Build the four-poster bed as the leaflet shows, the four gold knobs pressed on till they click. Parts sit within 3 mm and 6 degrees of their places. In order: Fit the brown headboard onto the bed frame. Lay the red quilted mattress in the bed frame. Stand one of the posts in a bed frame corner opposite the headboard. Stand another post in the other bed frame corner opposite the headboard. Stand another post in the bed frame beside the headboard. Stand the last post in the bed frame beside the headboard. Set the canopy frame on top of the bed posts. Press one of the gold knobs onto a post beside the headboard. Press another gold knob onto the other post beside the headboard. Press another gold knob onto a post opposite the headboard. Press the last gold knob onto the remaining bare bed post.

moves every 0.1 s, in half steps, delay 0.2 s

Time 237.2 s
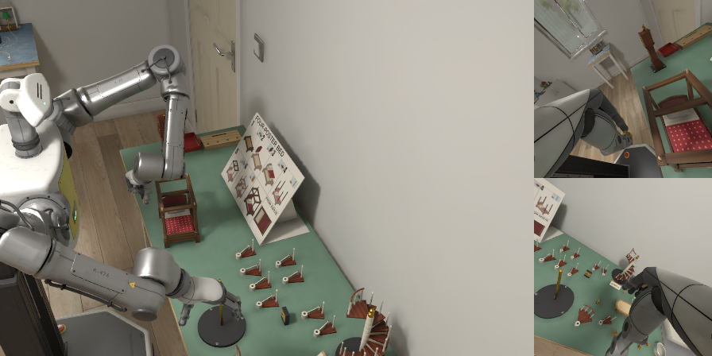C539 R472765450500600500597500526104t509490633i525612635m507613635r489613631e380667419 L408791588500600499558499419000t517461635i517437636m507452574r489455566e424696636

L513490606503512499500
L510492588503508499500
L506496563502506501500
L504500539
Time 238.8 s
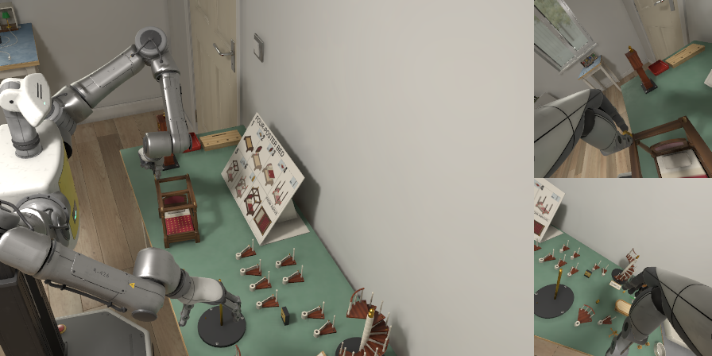C539 R472765450500600500597500526104t509490633i525612635m507613635r489613631e380667419 L412792614500600503551502414000t517461635i517437636m507452574r489455566e411695655

hold
hold
hold
L497504501t501489497i501512496
L497508501t502481493i503520492m500500499r500500499
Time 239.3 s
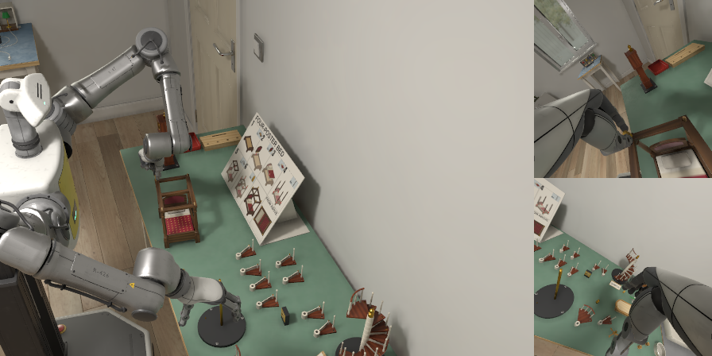C539 R472765450500600500597500526104t509490633i525612635m507613635r489613631e380667419 L412793614500600503551502414000t517461635i517437636m507452574r489455566e411695655

L497512501t503474489i505526488m500500497r500500497e506502494
L497516501t503474489m500500497e508506494
L497520501t503475489i505526488m500500497r500499497
L497524501t503475490m500499497r500499498
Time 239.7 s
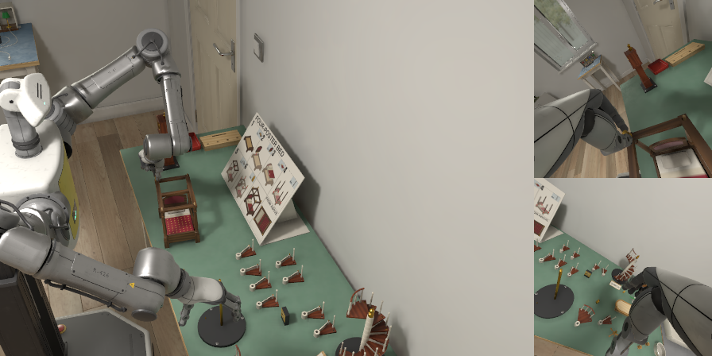C539 R472765450500600500597500526104t509490633i525612635m507613635r489613631e380667419 L412794614500600503551502414000t517460634i517439636m507452572r489455564e412695654

Lt503475490r500499498
L499516504t503475490
L501504504t502476490m500500499
L499494502t502476490
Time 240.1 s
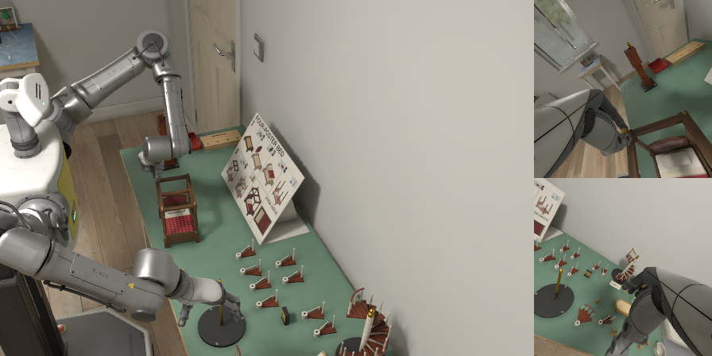C539 R472765450500600500597500526104t509490633i525612635m507613635r489613631e380667419 L411795613501600503551502414000t517459633i517438636m507451569r489454561e413696654

L497492501t503476490
Lt503475490
Lt503475490
Lt503475490
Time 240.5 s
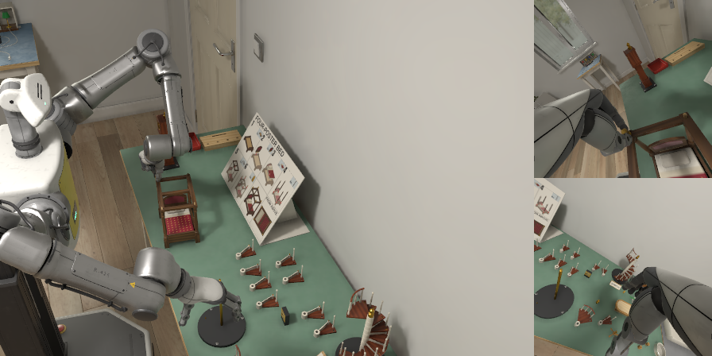C539 R472765451500600500597500526104t509490633i525612635m507613635r489613631e380667419 L412795614500600503551502414000t517459634i517438636m507451568r489454561e412696654

Lt502477491i504524490
L499496502t502482494i503519493
L499494502t502486495i502516494
L497494501t501488496i500513495
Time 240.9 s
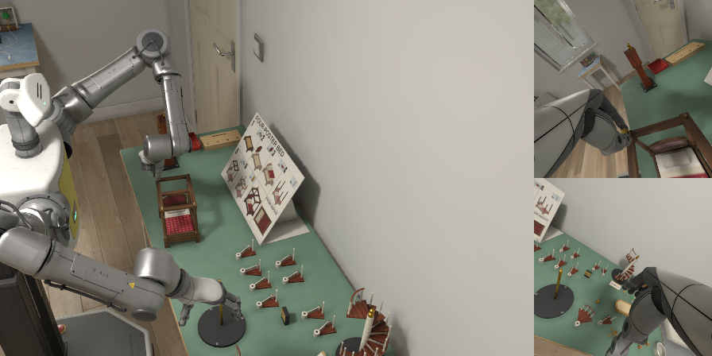C539 R472765450500600500597500526104t509490633i525612635m507613635r489613631e380667419 L412794614500600503551502414000t517460634i519438636m507451568r489454561e412696654

Lt502489497i502511496
L497496501t501490497i501510497
Lt501491497i501509497
Li501508498
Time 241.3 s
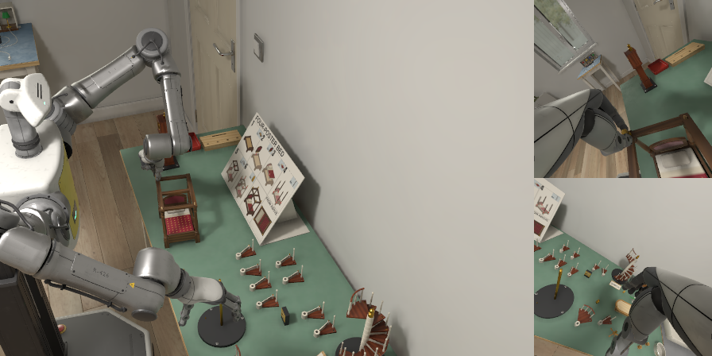C539 R472765450500600500597500526104t509490633i525612635m507613635r489613631e379667419 L412793614500600503551502414000t517461634i517438636m507451568r489454561e412695654

Lt501492498m500500501
Li501508498r500500501
Lm500501502
hold
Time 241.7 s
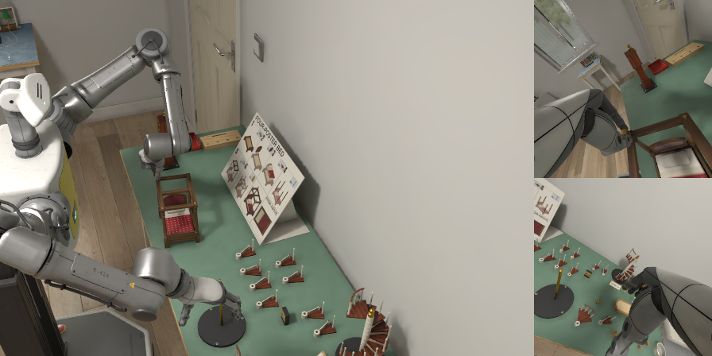C539 R472765450500600500597500526104t509490633i525612635m507613635r489613631e380667419 L412793614500600503551502414000t517461634i517437636m507451568r489454561e412695654

L497498501t501493498i501507498r500501501
L497496501
Lm500500501
Lr500500501
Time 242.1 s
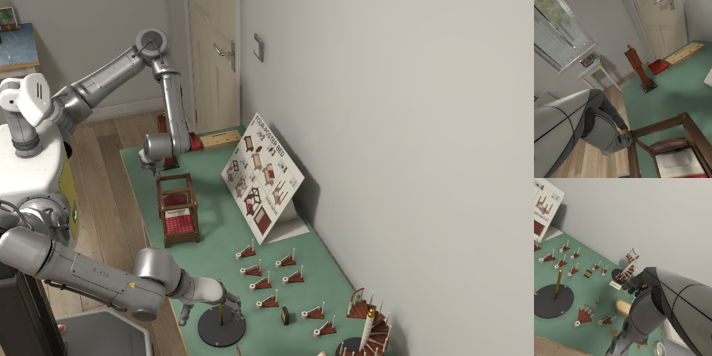C539 R472765450500600500597500526104t509490633i525612635m507613635r489613631e380667419 L412793614500600503551502414000t517461635i517437636m507452570r489454562e412695654

L497498501
Lm500500501
hold
hold
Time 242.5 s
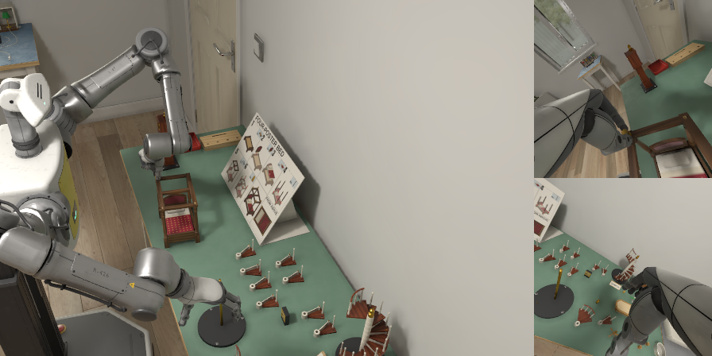C539 R472765450500600500597500526104t509490633i525612635m507613635r489613631e380667419 L412793614500600503551502414000t517461635i517437636m507452571r489455563e411695654

L496500501
L497502501t501494498i501506498
L497502501t500498499i500502499
Lt500501500i500499500
hold
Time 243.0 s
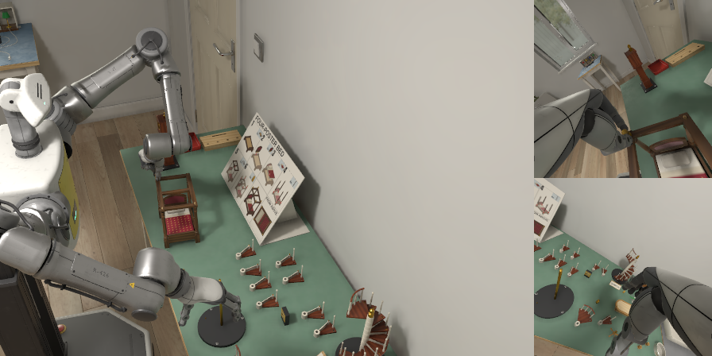C539 R472765450500600500597500526104t509490633i525612635m507613635r489613631e380667419 L412793614500600503551502414000t517461635i517437636m507452571r489455563e412695654

Li500499500
Lt500501500i500499500
Lt500502500i500497500
Lt499506500i499494500m500500502r500501502
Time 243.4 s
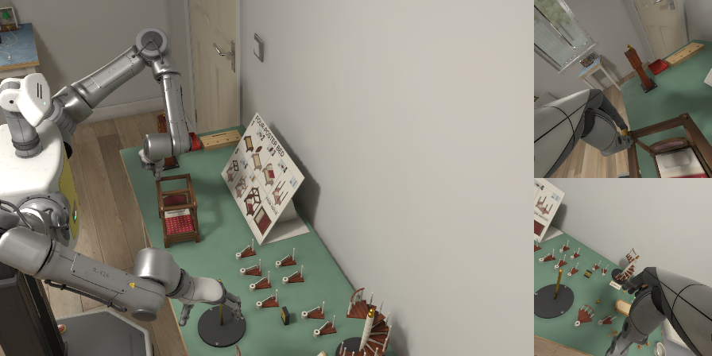C539 R472765450500600500597500526104t509490633i525612635m507613635r489613631e380667419 L412793614500600503551502414003t516463635i517436636m507452571r489455563e412695654

Lt499506499i499493499m500499503r500501505
Li499496499m500499504r500501506
Lt500502500m499499504r500501505
Lr500501503
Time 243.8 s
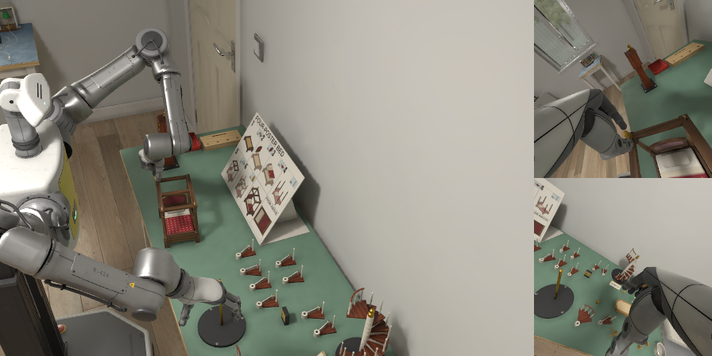C539 R472765450500600500597500526104t509490633i525612635m507613635r489613631e380667419 L412793614500600503551502414012t515469634i516430635m507452574r489456567e412695654

Lm500500502
Lm500500502r500500501
Lr500500501
Lm500500502
Lm500501501
L497500503m500501501
L497502503496500501500m500501501
L496502505494500500500
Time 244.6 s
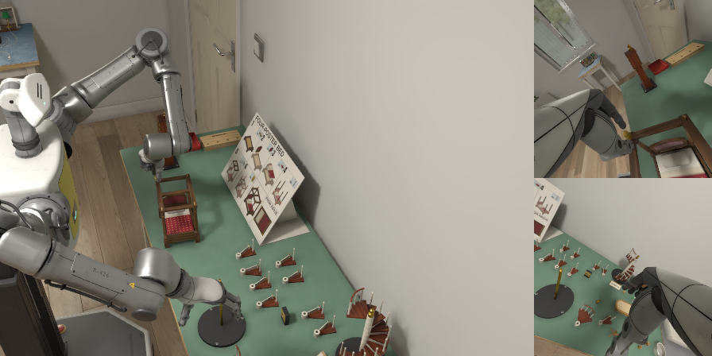C539 R472765450500600500597500526104t509490633i525612635m507613635r489613631e380667419 L412793614500600503551502414012t515470635i516429635m507452579r489457571e412695654

hold
L497500503
hold
Lt500496500i500503500
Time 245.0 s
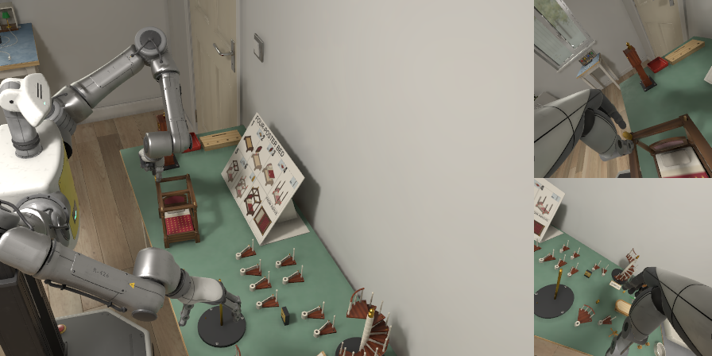C539 R472765451500600500597500526104t509490633i525612635m507613635r489613631e380667419 L412794614500600500551500414012t515470635i516429635m507453580r489457571e410695656

Lt501494500i501505500
hold
Lt501495500i501505500
Lt501495500i500504500
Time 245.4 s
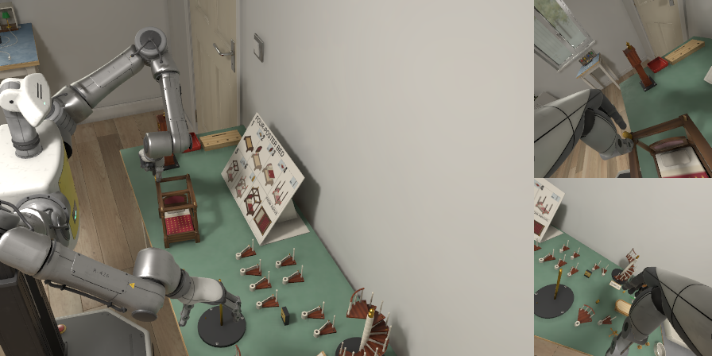C539 R472765450500600500597500526104t509490633i525612635m507613635r489613631e380667419 L412794614500600500551500414005t516465635i517433635m507453580r489457571e410695656

Lt501495500i500504500
Lt500497500i500505500
Lt500496499i500504499r500500499
Li501504498m500500497r500500497
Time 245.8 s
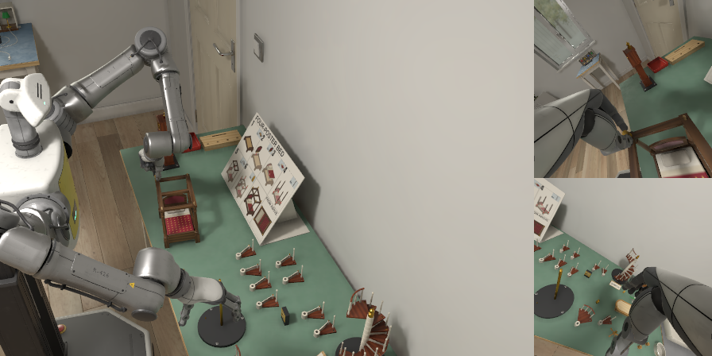C539 R472765450500600500597500526104t509490633i525612635m507613635r489613631e380667419 L412794614500600500551500414001t517461635i517436636m507453580r489457571e410695656

Lt501495498
Lt500496498m500500496r500500497
Lt500496498m500500497r500499498
hold
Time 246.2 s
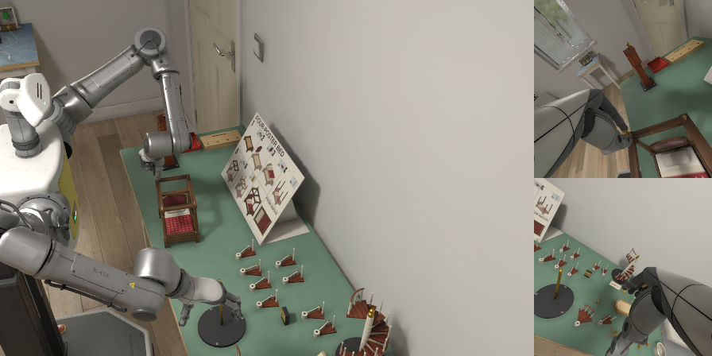C539 R472765450500600500597500526104t509490633i525612635m507613635r489613631e380667419 L412794614500600500551500414000t517461635i517437635m507453577r489457568e410695656

Lt500490497i501510497r500499499
Lt502479492i503520492m500500498r500499498
L497504501t504468485i506530485m500500497r500500497
L497512501t504468485i506530485m500500497r500499497
L497520501t503469485m500500497r500499497
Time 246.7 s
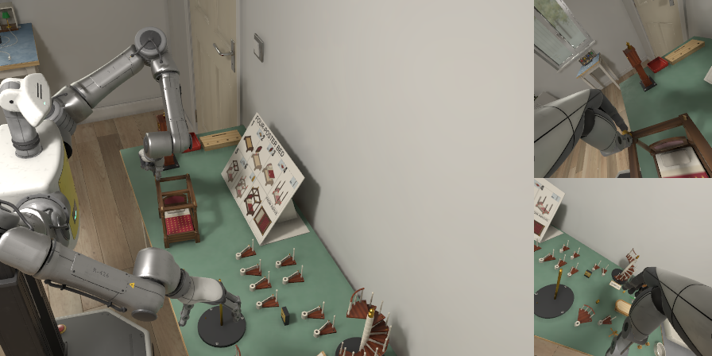C539 R472765450500600500597500526104t509490633i525612635m507613635r489613631e380667419 L412794614500600500551500414000t517460634i517438635m507453574r489455566e410696656

L497526501t503469486m500500497r500499497
L499530502t504469486m500500497
Lt504469486m500499497r500499498
L500516506t503470486
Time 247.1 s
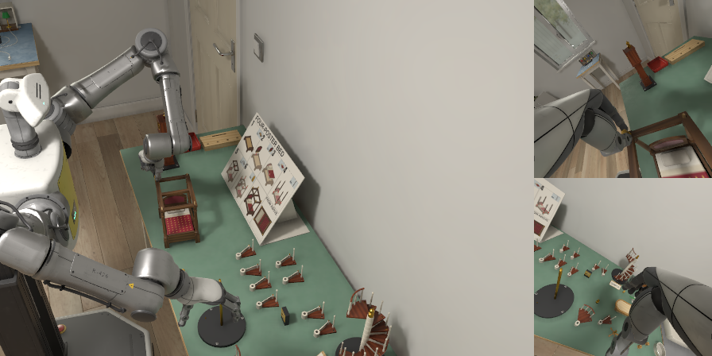C539 R472765450500600500597500526104t509490633i525612635m507613635r489613631e380667419 L411795614500600500551500414000t517458633i517438635m507452570r489454561e411697656

L498500506t503470486
L499492504t503470486
L497492501t504469485
Lt504469485
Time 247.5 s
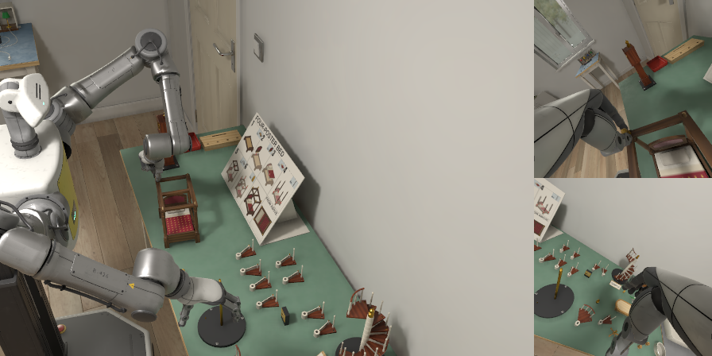C539 R472765451500600500597500526104t509490633i525612635m507613635r489613631e380667419 L412795614501600500551500414000t517459633i517438635m507451568r489453560e410697657

Lt504469485
Lt504469485
Lt503474489i505525489
L499496502t502480493i503519493
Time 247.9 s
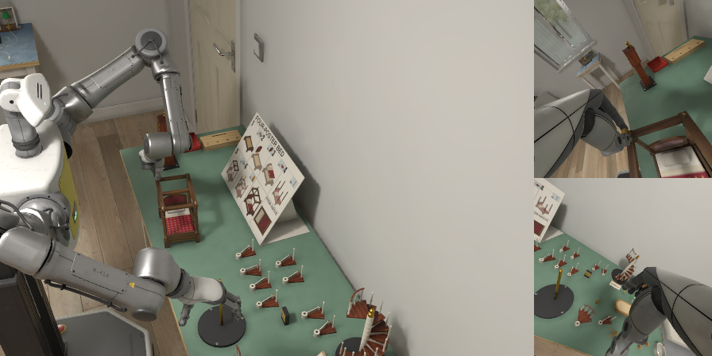C539 R472765450500600500597500526104t509490633i525612635m507613635r489613631e379667419 L412794614500600500551500414000t517459633i517438635m507451568r489453560e411696656

L497492501t501485495i502514495
Lt501488496i502511496
L497496501t501489497i502509497
Lt501491497i501508497
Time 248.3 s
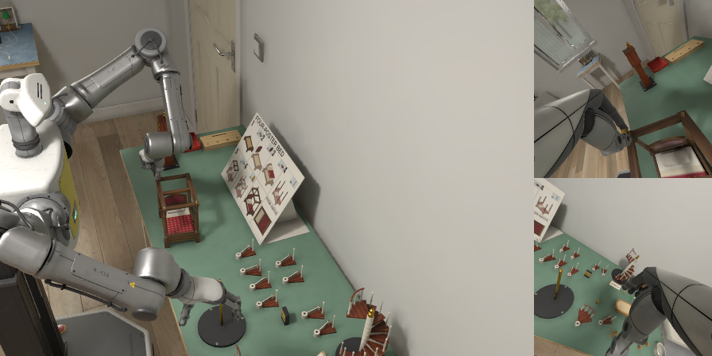C539 R472765450500600500597500526104t509490633i525612635m507613635r489613631e379667419 L412794614500600500551500414000t517460634i517438635m507451568r489453560e410696657

Lt501492498i501507498
Lt501492498i501506498
Lt501493498
Lt501493498i501505499m500500501r500501501
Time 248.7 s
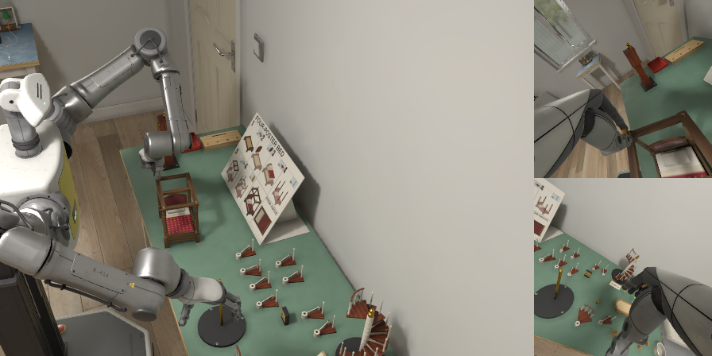C539 R472765450500600500597500526104t509490633i525612635m507613635r489613631e380667419 L412793614500600500551500414000t517461634i517437635m507451568r489453560e410696657

L497504501
L497510501t501495498i500504498
L497510501t500498499i500502499e506502496
Lt500501500i500500499m500500499r500499499
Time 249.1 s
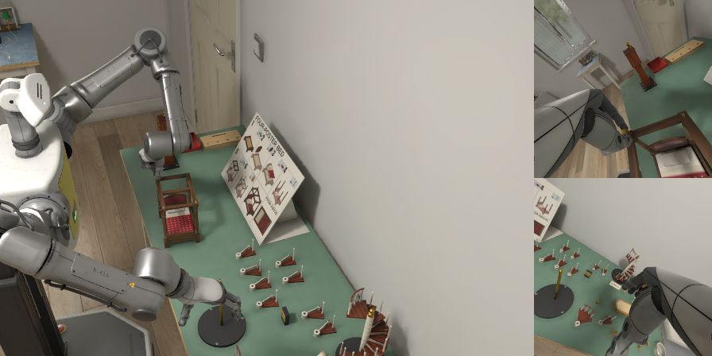C539 R472765450500600500597500526104t509490633i525612635m507613635r489613631e380667419 L412794614500600500551500414000t517461634i518436636m507451569r489454561e411696657

hold
Lt500501500i500499500
Lt500501500
Lt500502500i500498500
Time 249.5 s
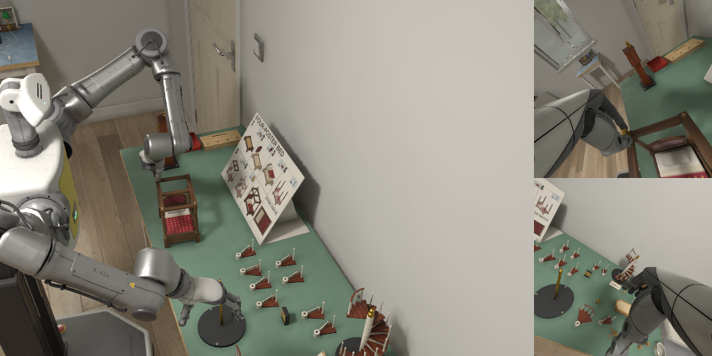C539 R472765450500600500597500526104t509490633i525612635m507613635r489613631e380667419 L412795614500600500551500414003t516462634i517435635m507451568r489453560e411696656

Lt499507500i500494500m500500502r500501502
Lt499507500i499495500m500501505r500502506
Lt499505500m500503506r500503507
Lm499501507r500502507
Lr500501505
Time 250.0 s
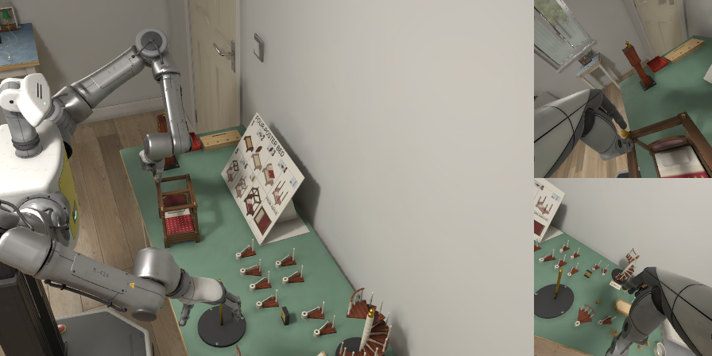C539 R472765450500600500597500526104t509490633i525612635m507613635r489613631e380667419 L412795614500600500551500414011t515469634i517430635m507453572r489456565e411696656

Lm500499505
Lm500500502r500500502
Lm500500502
L497498501m500500502
